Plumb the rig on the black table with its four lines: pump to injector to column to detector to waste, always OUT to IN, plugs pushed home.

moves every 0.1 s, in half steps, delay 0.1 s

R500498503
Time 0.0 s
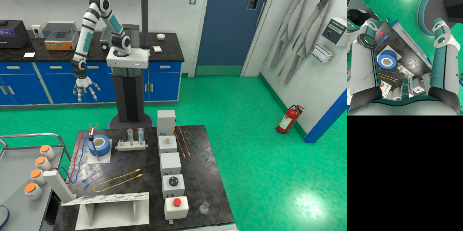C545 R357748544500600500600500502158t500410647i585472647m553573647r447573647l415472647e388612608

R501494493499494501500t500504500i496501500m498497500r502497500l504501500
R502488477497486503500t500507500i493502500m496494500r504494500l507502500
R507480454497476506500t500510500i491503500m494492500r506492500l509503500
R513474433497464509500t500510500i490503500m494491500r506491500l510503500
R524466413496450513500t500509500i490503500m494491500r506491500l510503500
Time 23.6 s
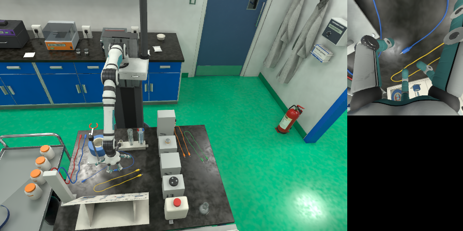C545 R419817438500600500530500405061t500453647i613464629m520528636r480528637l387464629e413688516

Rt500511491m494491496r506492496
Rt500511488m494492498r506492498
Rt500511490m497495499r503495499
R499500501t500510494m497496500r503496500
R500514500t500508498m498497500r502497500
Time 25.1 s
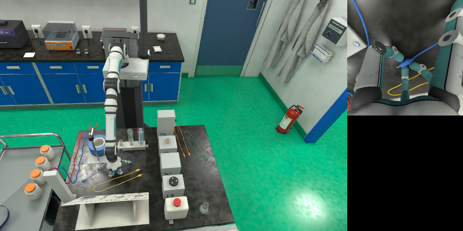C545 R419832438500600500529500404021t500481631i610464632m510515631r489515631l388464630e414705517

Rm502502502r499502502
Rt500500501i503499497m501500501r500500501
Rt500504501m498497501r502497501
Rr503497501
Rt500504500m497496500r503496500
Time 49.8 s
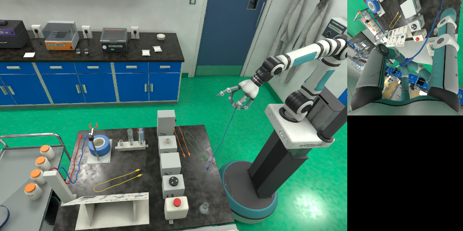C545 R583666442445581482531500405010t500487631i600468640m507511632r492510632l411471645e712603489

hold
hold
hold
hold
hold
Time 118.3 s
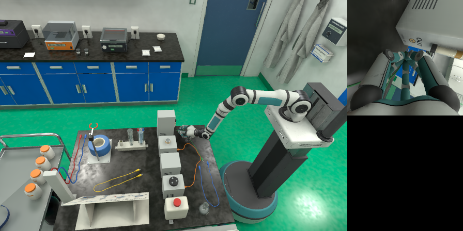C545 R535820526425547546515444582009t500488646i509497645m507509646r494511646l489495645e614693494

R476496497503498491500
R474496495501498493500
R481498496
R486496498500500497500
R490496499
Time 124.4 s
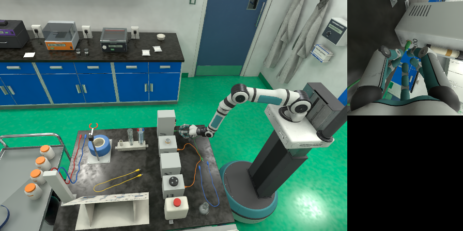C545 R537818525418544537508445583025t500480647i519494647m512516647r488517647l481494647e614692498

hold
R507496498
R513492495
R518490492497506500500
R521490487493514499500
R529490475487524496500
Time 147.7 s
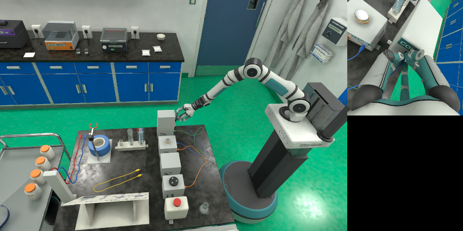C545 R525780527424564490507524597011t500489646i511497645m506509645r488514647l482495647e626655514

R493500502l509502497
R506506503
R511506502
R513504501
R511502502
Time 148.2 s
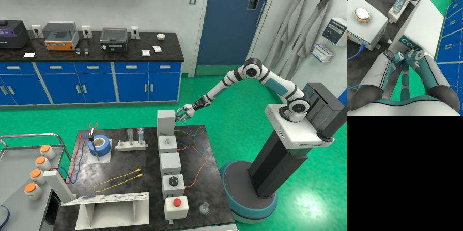C545 R526781528423563490507524597008t500489646i511497645m506509645r492513646l487494646e626656514

hold
Rt500503499i496501498m498497498r502495498l505504497
Rt500505497i494502496m496494496r504493496l508505495
R504498498
R508494500t500501499i498501499m499498499r501497498l504503497
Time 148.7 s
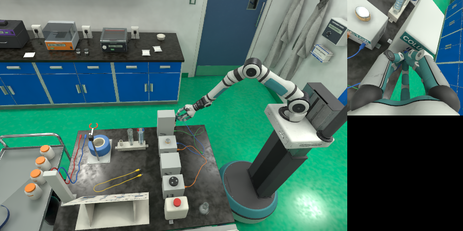C545 R527781528423563490507524597005t500490645i510497644m506508644r493511645l489494646e626656515

R516492501500498500500t500494501i504499501m503504501r497502500l497501499
R520490502500492500500t500490502i508497502m506508502r495505502l492499501
R521490501500484500500i508497502m506508502r496506502
R524492501501472499500t500494501
R531496496500462497500
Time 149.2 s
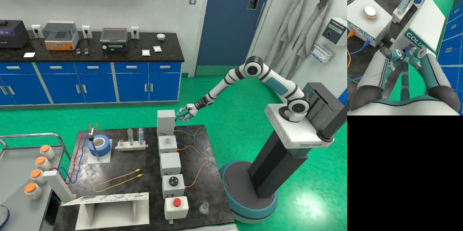C545 R532780528425563481495523597022t500480647i518494647m511516646r489515647l482494647e628653518

R538502492501452496500
R543510486501446496500
R546518480501442496500
R546526474503442494500
R546532469504442496500
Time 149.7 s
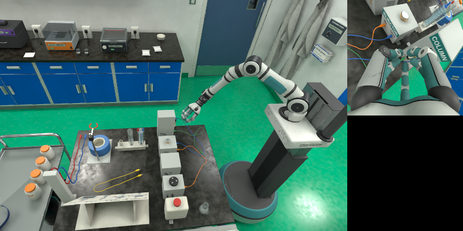C545 R543783523445567450451522584025t500479647i519493647m512517647r488516647l481494647e630659525

R543536463503442497500
R540540463503442497500
R537544461506442497500
R537548458504442498500
R535550456504444498500
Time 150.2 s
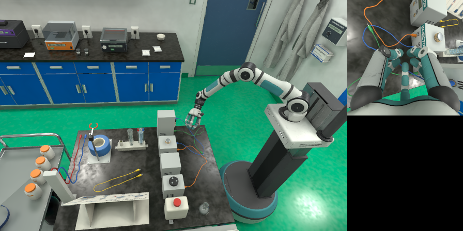C545 R554795512479570432415521548025t500479647i519493647m512517647r488516647l481494647e625673525

R534550458504444498500
R531550458506442500500
R530550459506442500500
R527548459506444500500
R526546461506444503500
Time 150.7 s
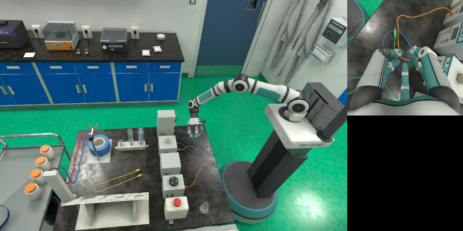C545 R563810501517573434402521499025t500479647i519493647m512517647r488516647l481494647e619690517

R524544465506446503500
R519536471504452501500
R515528478503462503500
R512524484501480501500
R511520488500494500500
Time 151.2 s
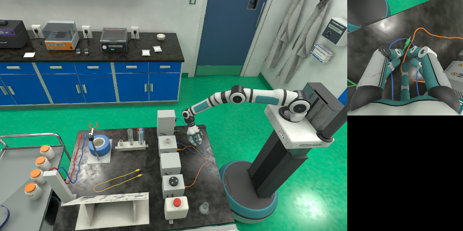C545 R568819495538576447409520463025t500479647i519493647m512517647r488516647l481494647e617702509

R505512494
hold
hold
R503498500
R506498497
R516498485500502500500
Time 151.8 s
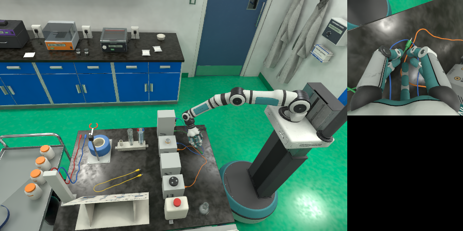C545 R568821493539575447409520463025t500479647i519493647m512517647r488516647l481494647e617704507

R529498472500504500500
R536504465501506501500
R534512466501506501500
R525520476500504500500
R514522488
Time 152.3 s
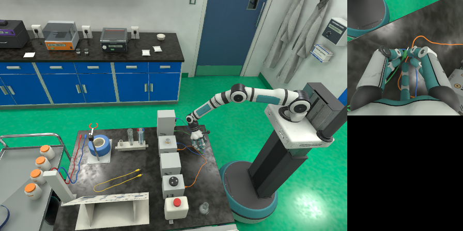C545 R576823486536576446408520467025t500479647i519493647m512517647r488516647l481494647e616697505

R505520494
R501514499
Rr499501500
Rl497501501
Rr496503502l496501502
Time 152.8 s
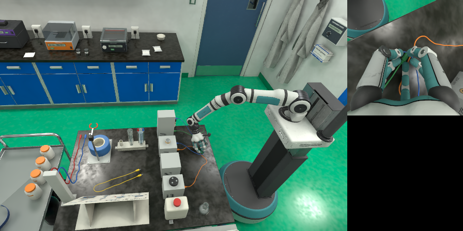C545 R576827485536576446408520467023t500479647i519493647m512517647r491514645l484493645e616699505

Rr495503502l495501502
Rt500502500i498501500m499498500r497501502l497502502
R504506498t500506500i495502500m497496500r500498502l501503502
Rm497496500r500498501l502503501
R506508497t500506500i494502500m497495500r501497501l502503501
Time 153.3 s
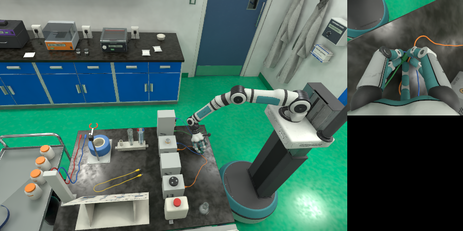C545 R576827485536576446408520467018t500483647i517494647m511515647r492513646l486493646e616700505

R506508497t500505500i495502500m497495500r497501501l502503501
Rt500504498i495502497m497496497r500496499l502503499
R506508497t500506497i493502496m495494496r501494498l504504498
Rt500502500i499500500m498499500r499497501l499502501
Rt500501500i500500501m498499501r498497502l498503502
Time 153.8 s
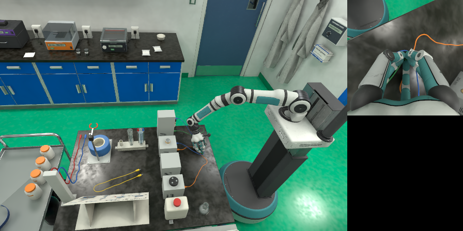C545 R576828485536576446408520467009t500487647i511496646m508510646r496511645l491494645e616701505

Rr496497502
Rm498499499
Rr495497501l497504502
Rr494497501l497505502
hold
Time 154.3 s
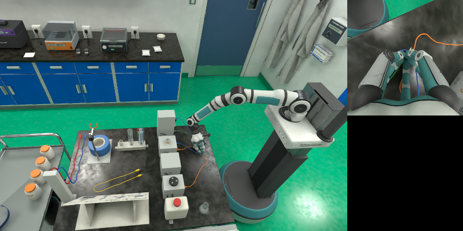C545 R576828485536576446408520467010t500486648i512496647m509510648r496510646l491494646e616701505

Rr493497501l496506501
Rl495506501
Rt500501499i501500500m498501499r491498501l493506501
R507504498t500497499i504499500m501503499r488501501l489505501
R507500498t500495499i506499500m502505499r486503501l486505501
R507498498r486504500l486504501
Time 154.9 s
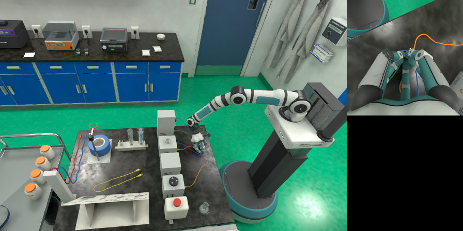C545 R576827485536576445408520467014t500484647i514495647m510512647r493512646l488495645e616700505

R504496501i503499500r486504501l486504502
Rl488503502
Rr490503502l490502503
Rr491503503
hold
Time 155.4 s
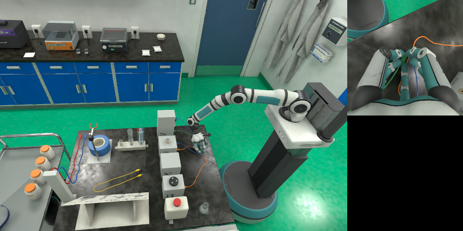C545 R576826484536576445408520467022t500481647i517494647m511515646r487514645l481496645e616699505

Rr492503503l492501504
Rr493503503
Rt500502500i498501500m499499500r495505502l495499503
R503506500t500505500i495502500m497496500r499504501l501499501
R503508500r500503501l503499501
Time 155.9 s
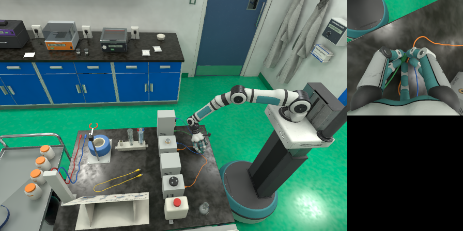C545 R576826485536576446408520467020t500483647i516495647m511514647r488514645l483496646e616699505

R504510498t500505500i495502500m497496500l503500501
R506510497m497497500l503501501
R506510497l502501501
R507510496t500502499i496501498m498497499r498501502l500501500
Rt500505497i492502496m496494496r500498500l503503498
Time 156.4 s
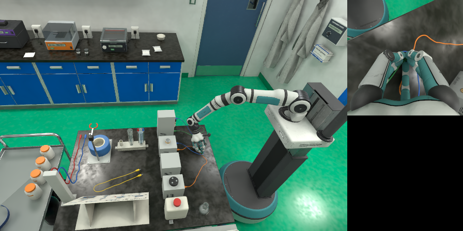C545 R576827485535576446408519467011t500487647i512496647m508510647r493513644l489495646e616700505

Rl503503498
Ri493502496
hold
hold
Rt500503499i495502497m497496498l502502499
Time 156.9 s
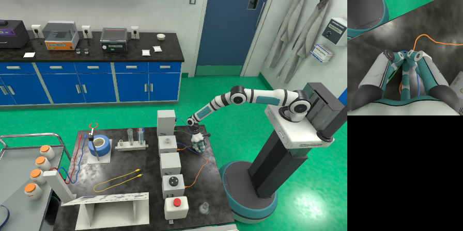C545 R576828485535576446408519467008t500489646i510497646m507509646r494512644l489495645e616700505

R507506496t500498500i501500499m500501499r497501502l498501500
R507504496t500493500i507498500m504506500r495504503l493499501
R507500496t500491500i509497500m505507500r494504503l491499502
R506494500r493505503l490499502
R500488506r493505504l491499503
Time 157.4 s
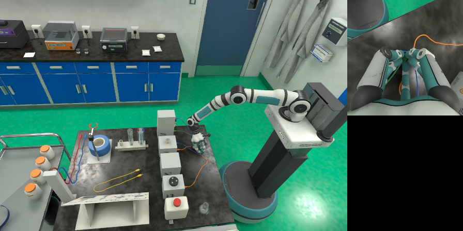C545 R576827485535576446408519467020t500480646i517494646m511515646r491513645l485494645e616699505

R489480520r494505503l492499503
R479472535r495504502
R475472545r500501500l501500500
R473478546r502499499
R477486536
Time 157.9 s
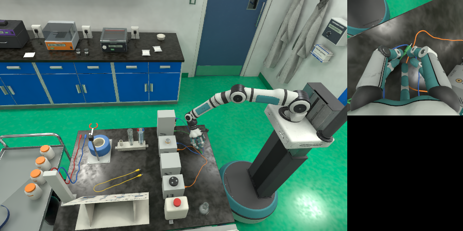C545 R571821494536576445408520467026t500479646i519494646m512516646r486518647l479493647e617701509

R485492525
R495496512
hold
hold
R512498484500504500500
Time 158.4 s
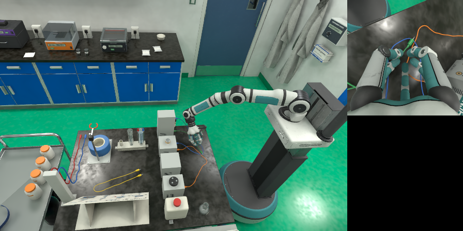C545 R568820497536576445408520467025t500479646i519494646m512516646r488517647l480494647e618703510

R520498470500508500500
R524498462500510500500
R524502462500512500500
R524512465500514500500
R522520471500514500500
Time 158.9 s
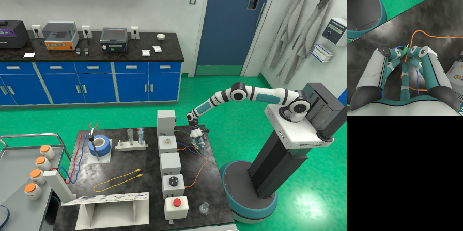C545 R574822488531576442405520476025t500479646i519494646m512516646r488517647l480494647e616694508

R514524483
R508522491
R504518496
R501512499
hold
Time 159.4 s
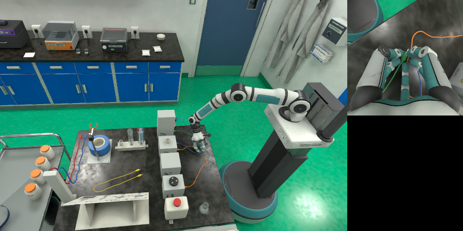C545 R575827485528576441404520480023t500479646i519494646m512516646r490515645l483492646e616697507

hold
Rr496502502l496502501
Rl495502501
Rt500501500i499500500m499499500r497501502l498503501
R506506497t500504500i496501500m497496500r500498501l501503501
Rt500508500
R506508497t500504500i496502500m497496500r500497501l501502501
R504508498t500504500i495502500m497496500r500497502l496500502
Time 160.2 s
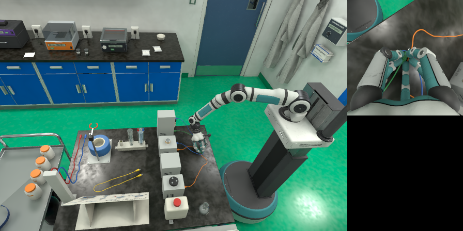C545 R575827485528576441404520480014t500485646i516495646m510513647r494512645l488494645e616698507

Rt500503500m497496500
R506508497t500501500i498500499m498498499r497499501l498502501
Rt500505498i494502497m495495496r500496498l503504499
Rm495494496r500496498
Rl503504499
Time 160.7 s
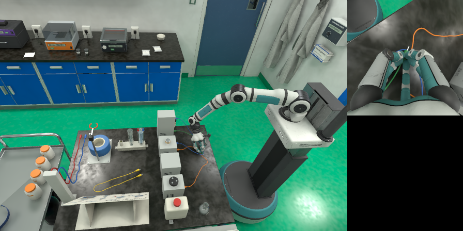C545 R575828485528576441404520480008t500487646i511496646m509510646r496510645l490494644e616699507

Rt500504498
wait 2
R506496497497504500500
R506486497494508503500
R504478496488516508500t500504498
R501472496482526511500m496496497
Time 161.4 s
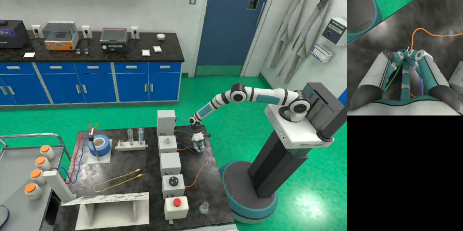C545 R575826484524574438403518483008t500488646i510496645m508509646r495510646l489495645e616695509

R498472493478536512500
R495472487475544515500
R492474482476548514500
R491478478479550511500
R488482472481552509500
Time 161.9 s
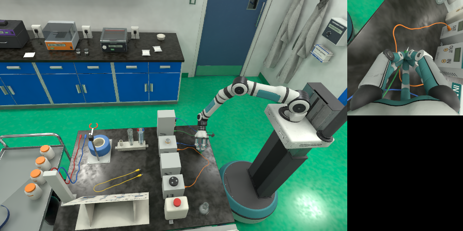C545 R572819481489561422402506518008t500488646i510496645m507509646r495511646l489495645e619687516

R486486471483552506500
R483488468486554503500
R482490464489554500500
R479494461491554497500
R477494460493554496500
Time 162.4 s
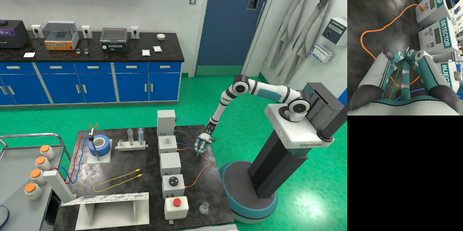C545 R566816472450551430422508562008t500488646i510496645m507509646r495511646l489495645e617684509

R476496461494554492500
R475496460495554490500
R473498461497554486500
R472500463498554485500
R470500464498552482500
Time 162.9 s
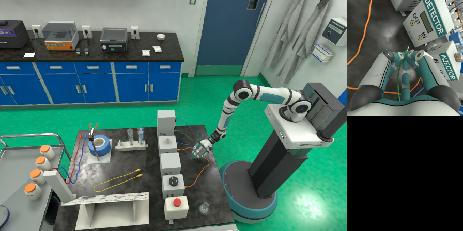C545 R558816463427555459462517591008t500488646i510496645m507509646r495511646l489495645e614679486

R469500466499552480500
R468498470498552479500
R468498473498550479500
R470498480499540480500
R473500483498528485500
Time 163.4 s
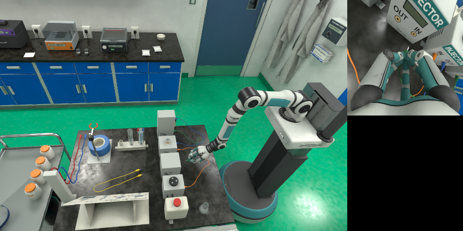C545 R550817456428569492510521597008t500488646i510496645m507509646r495511646l489495645e617674465

R476500488
R481500494500504497500
R490498499
R497498500
hold
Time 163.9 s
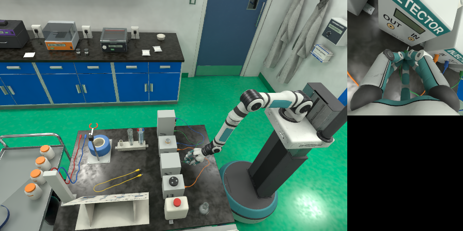C545 R545817454431573498520521596008t500488646i510496645m507509646r495511646l489495645e617674463

hold
R490498502499496499500
R480498501500494497500
R477498501500496497500
R480498501
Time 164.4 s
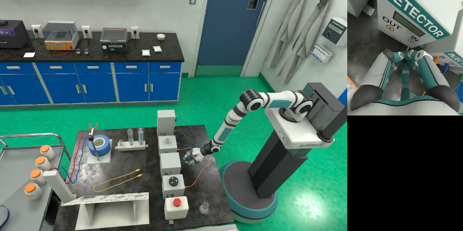C545 R542818454432574496517521596008t500488646i510496645m507509646r495511646l489495645e617675464

R486496500500498500500
R489496500
R490498502
R492498500
hold
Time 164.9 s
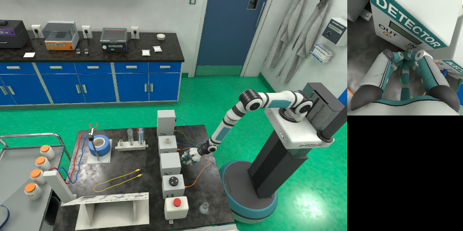C545 R538818454433574496517520596008t500488646i510496645m507509646r495511646l489495645e616676465

hold
hold
R499498501500496500500t500505497i494502497m495494496r503493496l506503497
R497498503500492500500t500506497i494502496r503492495
R496498502499492501500m495494495
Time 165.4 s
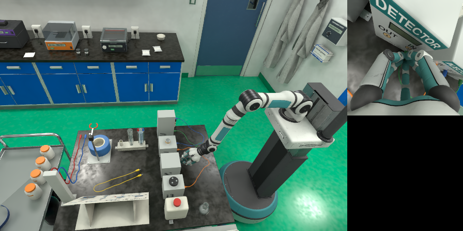C545 R538818454433574495515520597007t500488646i510496645m507509646r494511646l489495645e616676466

R494496500499492501500l506504497
R492492500499494510500r504492496
R486490498498498517500
R481492496496500519500t500504498i496502498m496495497r503493497l506503497
R477490495496500519500m497496497r503493496l506503497
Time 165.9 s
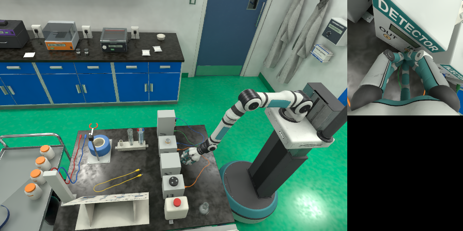C545 R537817453429570491509522597007t500489646i509497644m506508645r493511646l488496646e616678467

R473486497498500514500
R473488497m497495497r505492495
R474486498t500504498i495502497m497494497r507490494l510503495
R473486500i494501497
R475490501i495501497r508490494l510502495
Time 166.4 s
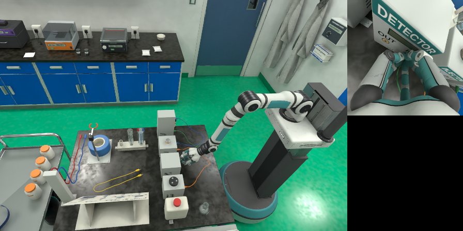C545 R535816453425566490508523597007t500490645i510498645m503508644r490513648l485496647e616679467

R476492502t500502498i496501498m500496498r507491494l510502495
R490498502t500500499i499500499m502499500r506494496l507501497
R504502501i499500500
R511506502t500501500
R516504504
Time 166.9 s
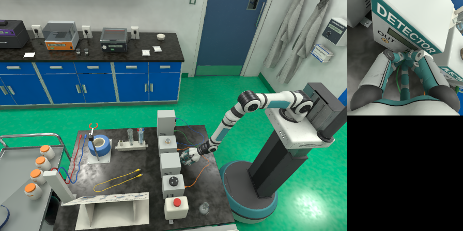C545 R535817453424565490507523597007t500489645i511497645m504508644r492512647l487495646e615680467

R513502504
Rt500505498i493502496m497496497r505492495l507504496
Rt500505497m497495497r505491495l508504495
Rt500499501i500500501m502502502r500499500l499502501
Rl500502501
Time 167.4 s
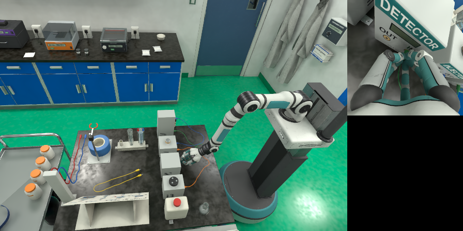C545 R537818453424564490507524597004t500490645i511497645m504507644r493511646l489495646e615680466

R509494503t500497501i502499501m503504502r499500500l498501501
R516490504t500494500i504498500m504506501r497503500l496500500
R523486505t500492500i507498500m505507501r496505500l494499500
R531480505r496505500l494499500
R540474507m503504500
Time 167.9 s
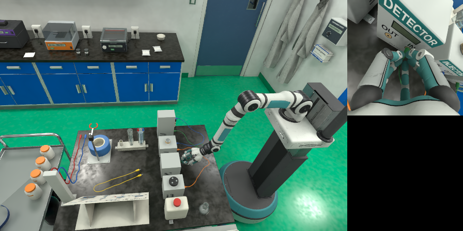C545 R541816454424564490507524597019t500482647i516495647m510514647r490514647l484494647e616677466

R547472508i502499500
R554468509
R554466507503498500500
R531478493513486498500
R508490477525472493500
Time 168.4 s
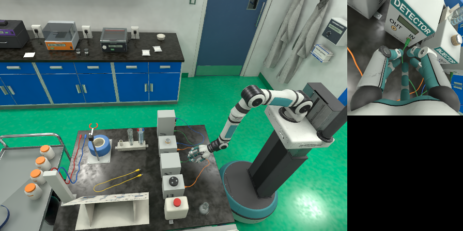C545 R554808455424564490506522597024t500480647i519494647m512517646r488516647l481494647e618667465

R495496465534462490500
R493494458539454490500
R493490452544446491500
R491486448545442490500
R492482438543440486500
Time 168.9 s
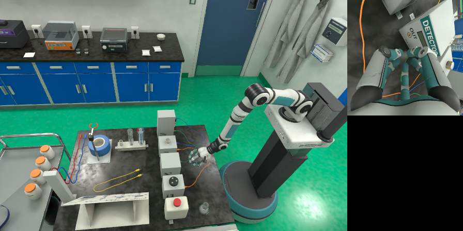C545 R552807444435575485465488593025t500480647i519494647m512517646r488516647l481494647e621662461

R492474424536442482500
R493464414525458476500
R493454408513474471500
R495444403510476469500
R498434400516470471500
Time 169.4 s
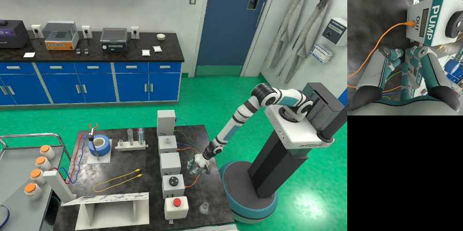C545 R550799421459590483428480567025t500480647i519493647m512517646r488516647l481494647e627656453

R501430405520456478500
R503438426521440487500
R505446445521430492500
R505448450521426495500
R505446453518426495500
